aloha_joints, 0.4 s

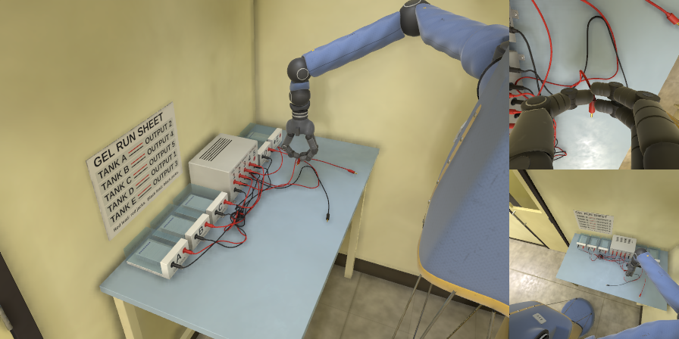R joints 91 57 -113 98 -69 1 -62, 705 -454 128, -7 3 -100, -98 -20 6, 0, tips 0 -13 159, 15 4 159, -15 11 160. Torso joints 910. Base. Camera 136 843 1016, 43 -71 -55, -86 -51 -2
[1.586, 0.997, -1.979, 1.708, -1.212, 0.016, -1.074, 0.00, 0.000, -0.013, 0.159, 0.015, 0.004, 0.159, -0.015, 0.011, 0.160, 0.910, 0.000, 0.000, 0.000]

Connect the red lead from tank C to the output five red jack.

[1.538, 0.975, -1.899, 1.624, -1.209, 0.048, -0.509, 0.00, 0.000, -0.008, 0.156, 0.015, 0.001, 0.158, -0.015, 0.006, 0.158, 0.912, 0.000, 0.000, 0.000]
